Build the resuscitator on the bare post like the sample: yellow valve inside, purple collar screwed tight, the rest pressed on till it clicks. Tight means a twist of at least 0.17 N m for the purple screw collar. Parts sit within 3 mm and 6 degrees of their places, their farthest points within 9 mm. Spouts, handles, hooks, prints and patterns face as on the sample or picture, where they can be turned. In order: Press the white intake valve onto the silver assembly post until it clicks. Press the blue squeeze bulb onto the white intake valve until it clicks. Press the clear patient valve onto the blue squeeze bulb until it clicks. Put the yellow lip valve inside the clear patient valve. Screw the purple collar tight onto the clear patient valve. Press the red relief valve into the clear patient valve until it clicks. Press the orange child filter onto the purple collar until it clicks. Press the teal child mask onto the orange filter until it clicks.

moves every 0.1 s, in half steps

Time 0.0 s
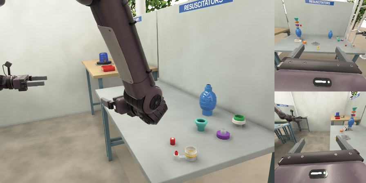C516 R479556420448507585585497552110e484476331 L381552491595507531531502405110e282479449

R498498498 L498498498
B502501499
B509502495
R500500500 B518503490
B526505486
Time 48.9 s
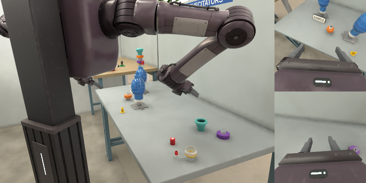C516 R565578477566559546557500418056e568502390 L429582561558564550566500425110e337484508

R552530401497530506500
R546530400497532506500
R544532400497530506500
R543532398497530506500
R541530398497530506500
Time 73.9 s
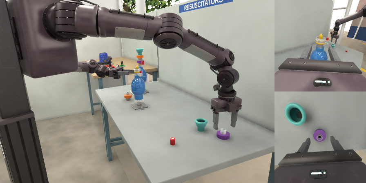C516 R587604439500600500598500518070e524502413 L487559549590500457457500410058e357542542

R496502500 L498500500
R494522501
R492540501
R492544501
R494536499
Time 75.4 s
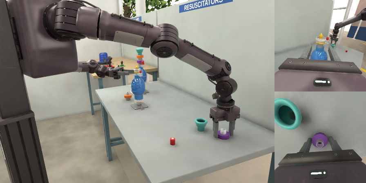C516 R587614439501600500598499518056e521509418 L488560550590500457457500410058e357542542

R494498499
R494498499500500500495
hold
R496496498500500500495
hold
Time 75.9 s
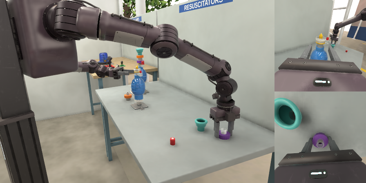C516 R587614439500600500598500518052e521510419 L488560550590500457457500410058e357542542

hold
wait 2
R494496499500500500505
R492496497
hold
R494496499
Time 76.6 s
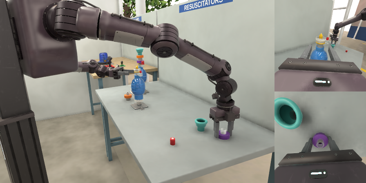C516 R586614439500600500598500518052e522509418 L488560550590500457457500410058e357542542

hold
hold
R492470505 L511498493
R487444513500496500500 L527498486
R479430532500492500500 L532496481
R469428555500490500500 L532498481
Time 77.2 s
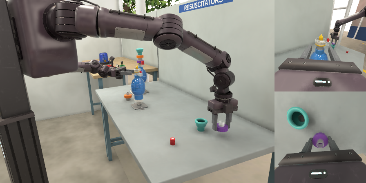C516 R585605443500600500598500521052e524501412 L493559547590500457457500410058e361543542

R465426565500488500500 L531500483
R464428569500486500500 L527500488502500500460
R464428567498486500500 L515498493502500500460
R464428567498486502500 L502498498500500500460
R466428567500486502500 L496498498
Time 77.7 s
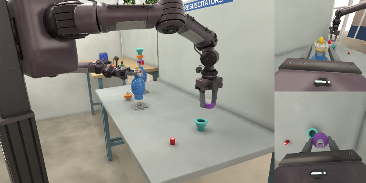C516 R576585462500600500594500534052e525489414 L499560544590500457457500410058e366544542

R466428567500488500500
R464430567500488500500 L498498498500500500460
R462432568500486500500e488456549 L498498500500500500490
R460434570500486500500e484454552 L498498500500500500490
R456434570500484500500e479452558 L498498500500500500490
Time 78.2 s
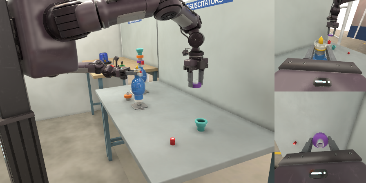C516 R566566481501600500589500546052e522478423 L499560544590500457457500410039e366544542

R452440568500484500500
R448442571500484500500e473464559
R444450569500484502500e469466561
R442454569500484500500e467470559 L496498500
R436460570500484500500e463472559
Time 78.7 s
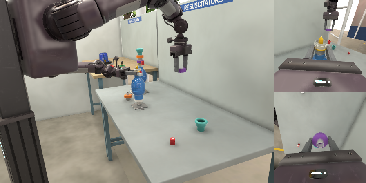C516 R552551501500600499581500559052e515466437 L499560544590500457457500410039e366544542

R430466568500482500500 L498498500500500500500
R425474565500482500500
R423480565502482500500 L498498498
R421490561500482500500
R417494559500482502500e456496554
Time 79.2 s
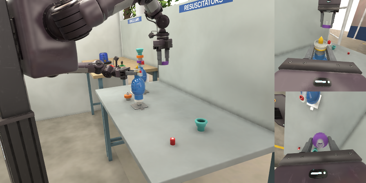C516 R531545520501600499569500572052e506462450 L499560544590500457457500410039e366544542

R415498558500482502500e450492552
R416498555502480500500e452500552
R418498555502482500500
R420500553500484500500
R434500544500486500500
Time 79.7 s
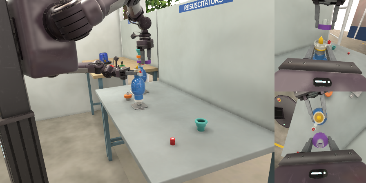C516 R508544537500600499556500583052e492462464 L499560544590500457457500410039e366545542

R450500530502488500500
R475498512
R494498501
hold
hold
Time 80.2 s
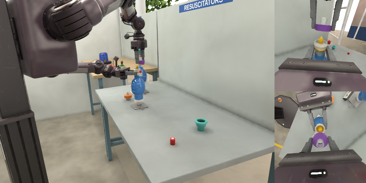C516 R502544542500600500551500586052e488462467 L499560545590500457457500410039e366545542

hold
hold
R499500494
R503500492 L499498494
hold
hold
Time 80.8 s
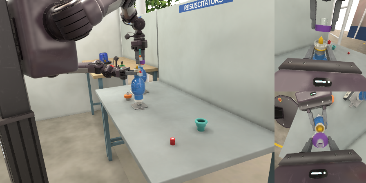C516 R502545542500600500551500586052e488462467 L499560544590500457457500410039e366545542

hold
R482502506
R467506515
R467514515
R479520508500500500500
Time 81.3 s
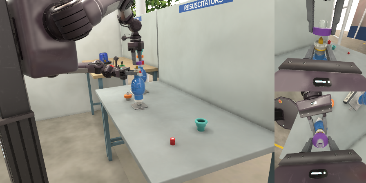C516 R497547545500600500551500586052e485464470 L499560544590500457457500410039e366545542

R492522499
R500520496
R499516494
R499510494
R500504496
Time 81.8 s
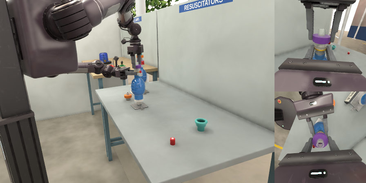C516 R496552545500600500551500586052e485467471 L499560544590500457457500410039e366545542

R500502496
R497504494
R499506494
hold
hold
hold
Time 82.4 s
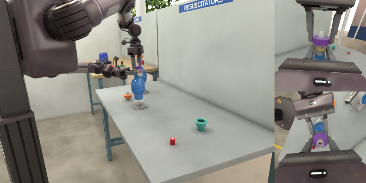C516 R496553545500600500551500586052e485467471 L499560544590500457457500410039e366545542

R498502496
R498506496500508500500
R499506494500544500500
R499502494500584500500
R499502494500602500500e497516506
